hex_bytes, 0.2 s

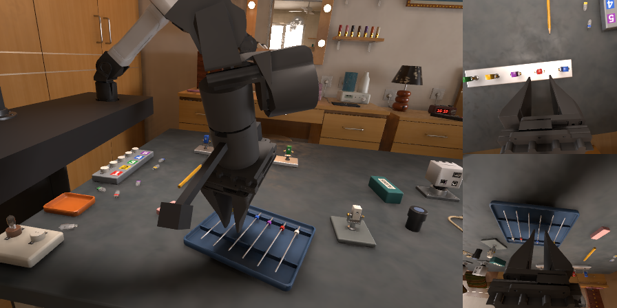R 15 219 318, 21 92 32, -87 3 48, 18. L 4 175 752, -13 90 -41, -97 -3 24, 34. Camera 1015, 2 34 94, 100 -6 0

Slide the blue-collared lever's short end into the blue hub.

80F7FA8228187F77F8C348008008008008008008D2
